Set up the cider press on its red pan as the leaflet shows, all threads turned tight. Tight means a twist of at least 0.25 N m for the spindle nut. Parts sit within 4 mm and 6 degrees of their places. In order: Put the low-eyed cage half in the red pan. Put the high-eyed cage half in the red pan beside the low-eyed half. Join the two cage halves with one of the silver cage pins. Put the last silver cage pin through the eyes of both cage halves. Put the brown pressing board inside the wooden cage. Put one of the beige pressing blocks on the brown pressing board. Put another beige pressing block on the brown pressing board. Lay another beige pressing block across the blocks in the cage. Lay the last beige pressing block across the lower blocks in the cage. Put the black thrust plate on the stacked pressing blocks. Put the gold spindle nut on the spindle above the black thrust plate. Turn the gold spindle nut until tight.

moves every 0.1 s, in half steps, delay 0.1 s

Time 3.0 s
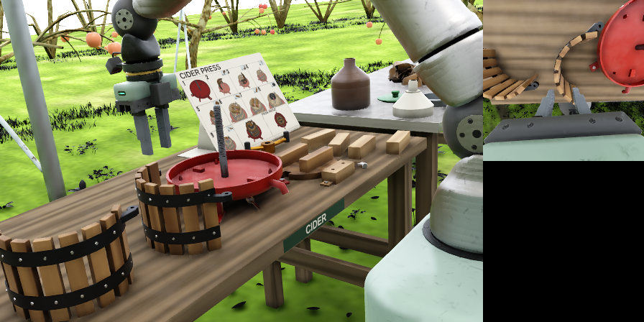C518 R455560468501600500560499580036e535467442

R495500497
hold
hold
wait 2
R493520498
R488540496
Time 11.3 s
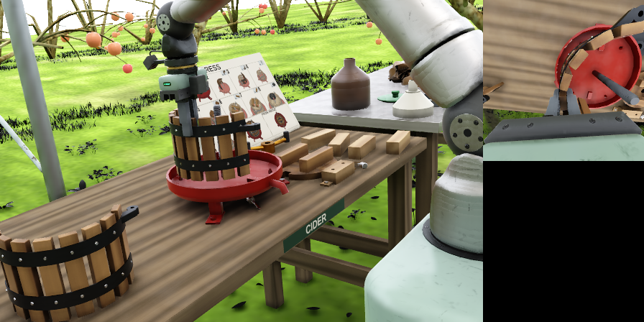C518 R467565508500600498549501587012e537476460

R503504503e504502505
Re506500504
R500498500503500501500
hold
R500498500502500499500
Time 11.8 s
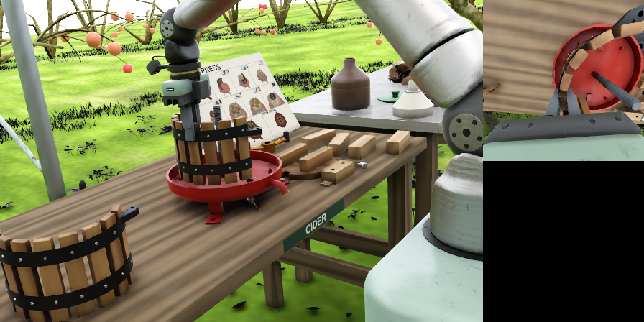C518 R468567509500600499549501587012e537477461

hold
hold
hold
R503502503
R506506504502500499500
R506510504
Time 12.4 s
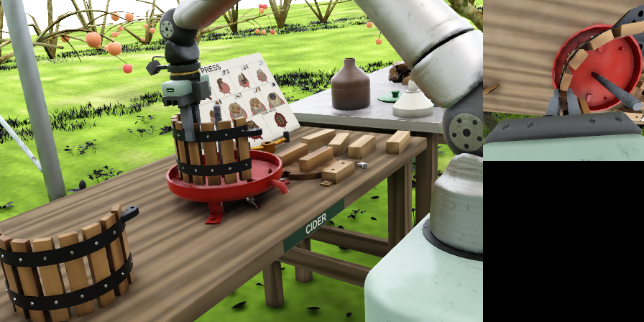C518 R468568509500600500549500587012e537477461

R503510501
R503508501
R501508502
R501506502
R501506502
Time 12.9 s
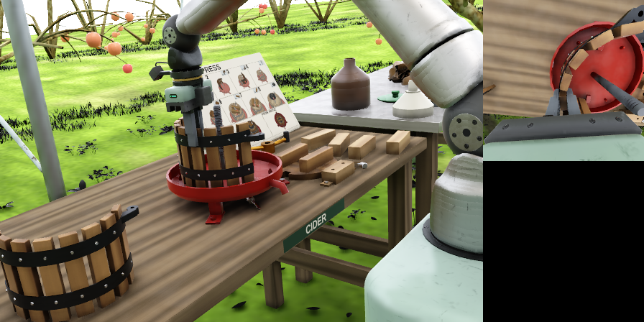C518 R469571510500600500549500587012e537477462

hold
hold
hold
R502500499500500500518
hold
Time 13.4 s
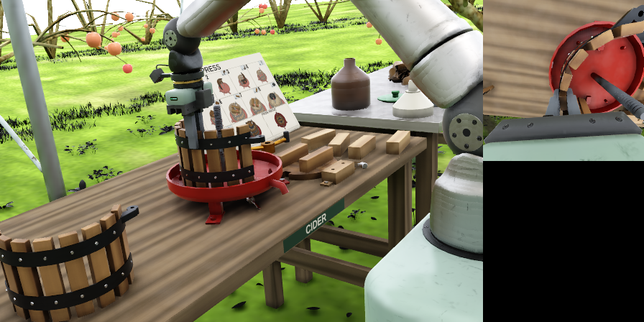C518 R469572510500600500549500587014e537478462

hold
hold
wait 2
R500482500
R499464498
R495450491500506500500
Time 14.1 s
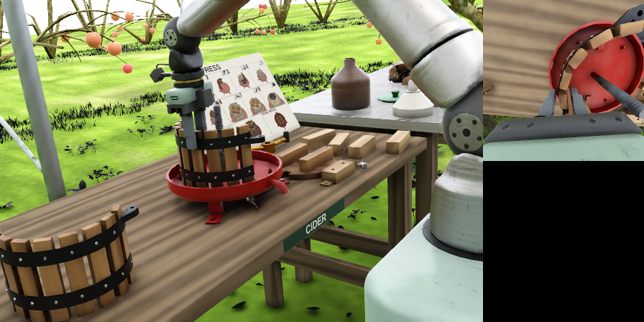C518 R469571510500600500549500587030e537477462

R489448480500514500506
R479458456500530500500
R469472432500548500500
R458480411500560500500
R452482402500566500500
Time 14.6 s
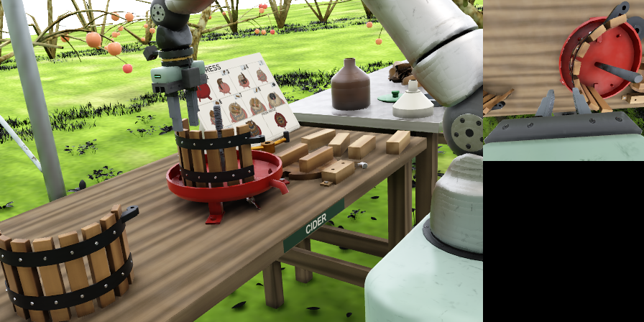C518 R463558498500600500572500569036e535471451

R451482398500570500500
R453482398500572500500
R453486398498572501500
R451494398498572501500
R451506398500572500500
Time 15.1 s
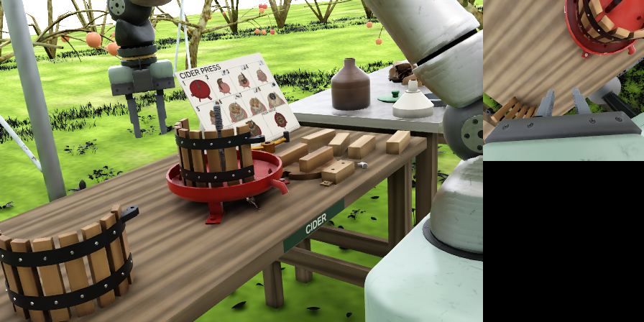C518 R450554469500600500600500509036e529468436

R453516398500570500500
R453526398500570500500
R451532398500572500500
R451534398500572500500e461522458
R454532401498568501500
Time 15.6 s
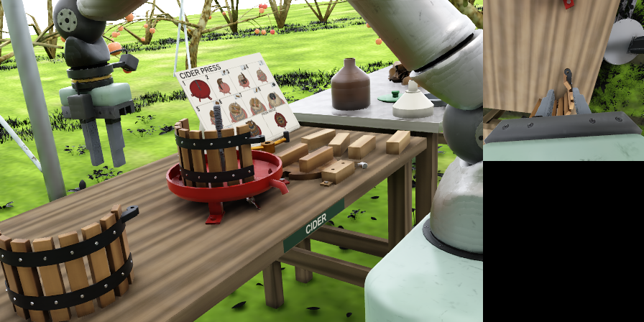C518 R438559443500600500586500449036e521471425

R461528414498558501500
R468522430500548500500
R478514454500534500500
R486510471501522502500
R493506485501512502500
